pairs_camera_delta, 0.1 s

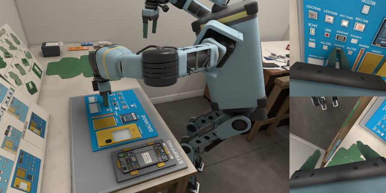R 28 -345 956, -5 83 56, -42 49 -77, 110. L -181 26 814, -2 82 57, 35 54 -77, 10. Base. Camera 518, 5 -83 -56

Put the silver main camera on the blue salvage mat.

R: position x=+0 y=+0 z=+0 | L: position x=+0 y=+3 z=+2 grip=-2 | base forward=+0 left=+0 turn_left=+0.0
